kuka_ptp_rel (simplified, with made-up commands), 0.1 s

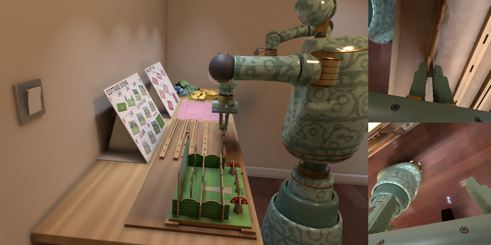R joints 30 121 -19 138 -91 88 -173, 283 -384 231, -1 0 -100, 0 -100 0, 110. L joints 99 26 -109 112 109 -86 38, 406 85 55, -1 0 -100, 96 29 -1, 11. Torso joints 318. Base. Camera 143 1210 461, 35 -88 -32, -92 -39 3

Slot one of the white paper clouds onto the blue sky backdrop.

L: GRIP(0.0)
